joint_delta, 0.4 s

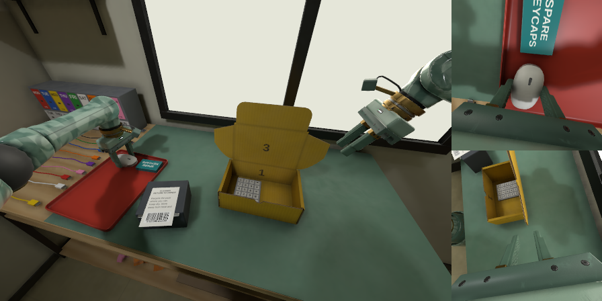R joints 114 37 -90 63 151 -102 -32, 646 -200 187, 0 48 -88, 100 1 0, 30. L joints 92 52 -76 48 112 -105 -65, 611 527 19, 0 4 -100, -100 8 0, 55. Torso joints 194. Base. Head 14 38. Camera 217 21 458, 76 19 -62, 24 -97 0

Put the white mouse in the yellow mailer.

L538511503528530434560497 B500500500
